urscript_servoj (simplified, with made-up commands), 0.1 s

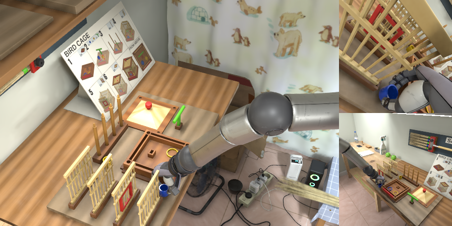R joints 102 -23 -20 80 -18 2 65, 579 -136 44, -7 3 -100, 92 -39 -7, 23, tips 13 21 104, 20 57 105, 5 57 105, -9 34 52. Torso joints 823. Base. Camera 408 587 1019, 15 -73 -67, -98 -21 0
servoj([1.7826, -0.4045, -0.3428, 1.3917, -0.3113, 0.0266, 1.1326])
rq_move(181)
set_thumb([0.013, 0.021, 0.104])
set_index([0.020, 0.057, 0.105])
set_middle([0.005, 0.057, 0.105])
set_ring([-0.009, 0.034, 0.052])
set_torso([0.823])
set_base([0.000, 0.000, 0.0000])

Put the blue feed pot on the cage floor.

servoj([1.9050, -0.3787, -0.2871, 1.4638, -0.3211, -0.0199, 1.1158])
rq_move(229)
set_thumb([0.014, 0.033, 0.101])
set_index([0.019, 0.052, 0.103])
set_middle([0.005, 0.051, 0.103])
set_ring([-0.009, 0.034, 0.051])
